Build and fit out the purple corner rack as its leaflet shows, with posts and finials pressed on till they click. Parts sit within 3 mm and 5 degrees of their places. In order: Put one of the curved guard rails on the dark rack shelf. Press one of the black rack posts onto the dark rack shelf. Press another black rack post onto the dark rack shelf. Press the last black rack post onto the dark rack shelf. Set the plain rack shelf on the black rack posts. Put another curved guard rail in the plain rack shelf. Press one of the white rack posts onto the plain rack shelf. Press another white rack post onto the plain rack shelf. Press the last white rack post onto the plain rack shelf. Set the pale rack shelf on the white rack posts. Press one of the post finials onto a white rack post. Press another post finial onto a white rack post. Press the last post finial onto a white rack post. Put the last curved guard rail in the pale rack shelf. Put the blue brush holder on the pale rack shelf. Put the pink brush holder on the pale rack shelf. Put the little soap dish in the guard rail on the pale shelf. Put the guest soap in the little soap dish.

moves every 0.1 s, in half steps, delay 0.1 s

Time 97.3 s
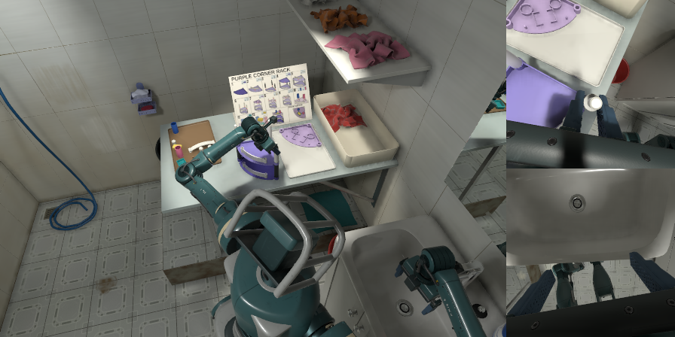C548 R605751344501600501536500407110e611714271 L513751499545586523544501410019e427730451

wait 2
L500514503
L500506503
L498498501
L498490501
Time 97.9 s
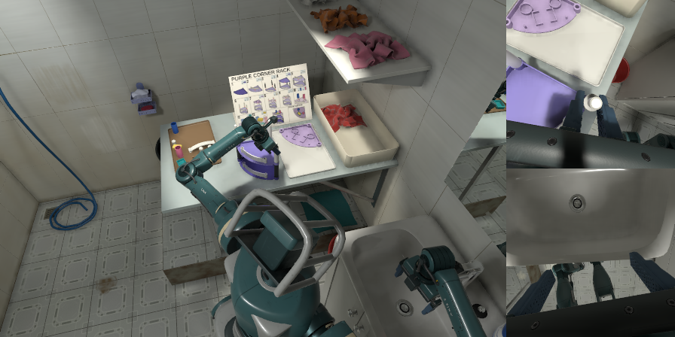C548 R605751344500600500536500407110e611714271 L513751499544587523544501410019e428730451

L500490500
hold
hold
hold
L500504500
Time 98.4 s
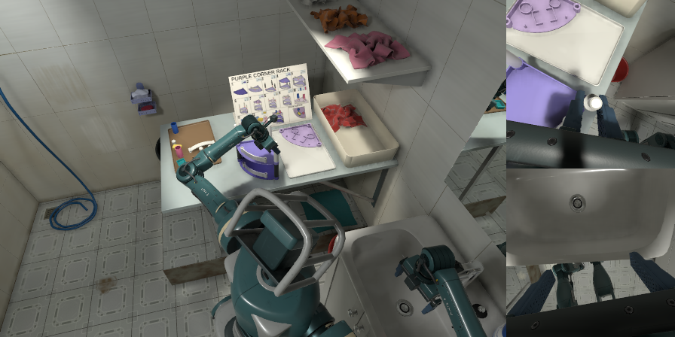C548 R605751344500600500536500407110e611714271 L513750499545587521544500410019e428730452

L500508500503500500512
L500508500
hold
hold
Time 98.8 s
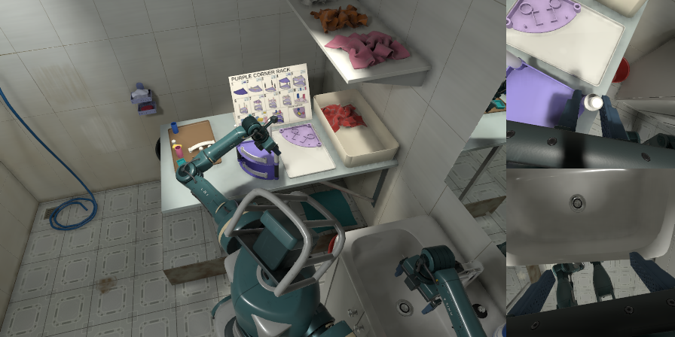C548 R605751344500600500536500407110e611714271 L513751499545587522544501410031e428730451

L498496501
L499476498
L499450498
L500422500
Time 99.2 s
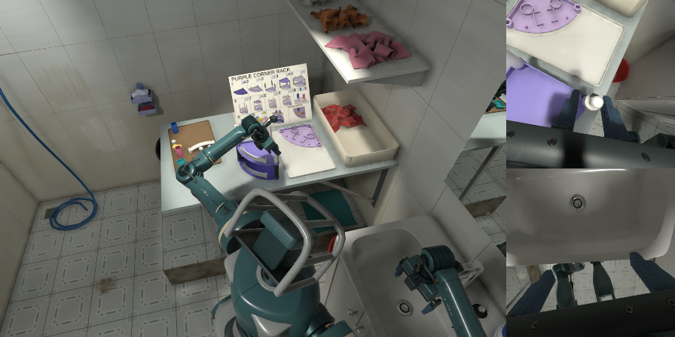C548 R605751344500600500536500407110e611714271 L513748499545587523544501410031e429730452

L500398500
L500382500498494501500
L500374500498490501500
L500380500501488502500
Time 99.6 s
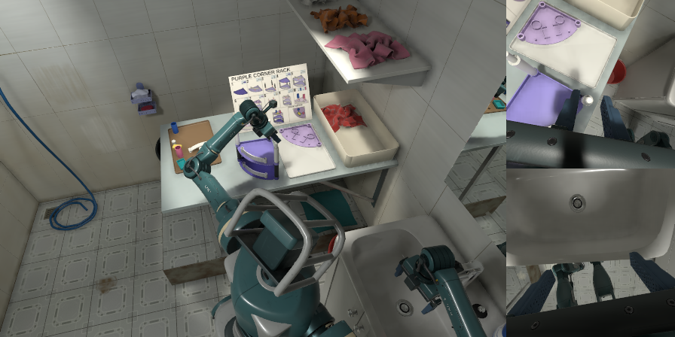C548 R605751344501600500536500407110e611714271 L512725499544587523547500412031e440726460

L500390500501488502500e573458531
L501414502500490500500e545452514
L501436502500494500500e520448500
L498466501501496502500e505468496
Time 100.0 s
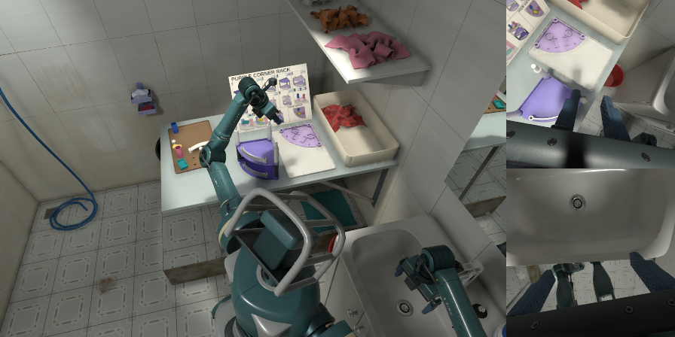C548 R605751344501600500536500407110e611714271 L513706499542587526553500415031e450719464

L498486501
hold
hold
hold
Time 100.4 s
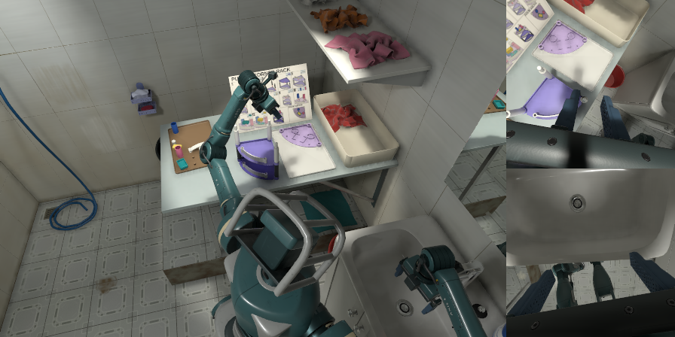C548 R605751344500600500536500407110e611714271 L512701500541587527554501416031e451715464

R500492500e500492500 L500492500e499494498
R500476500e500476500 L500476500e499478498
R500460500e500462500 L499460498e500462500
R500454500e500456500 L499454498e500456500
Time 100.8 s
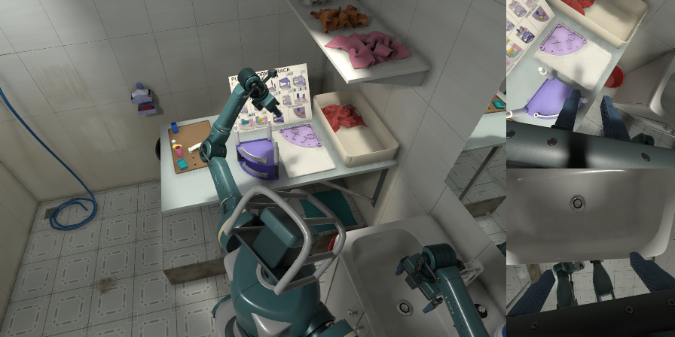C548 R605746344500600500536500407110e610709271 L512697499541587527554501416031e451710464

R500458500e500456500 L500458500e500458500
R500470500e500464500 L501470502e497468500
R500486500 L500486500
hold
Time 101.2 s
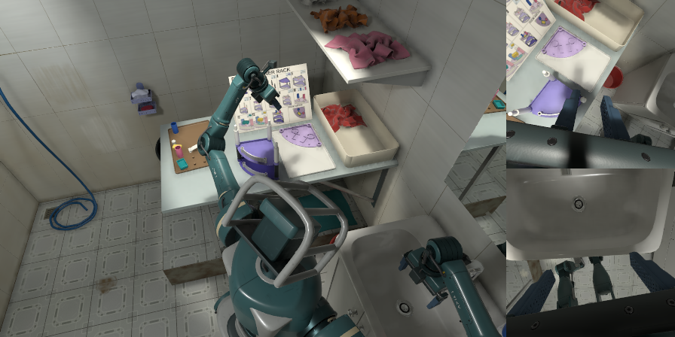C548 R605740344501600500536500407110e611703271 L512690500541587527554501416031e451704464

hold
hold
R500498500
hold
B501503499
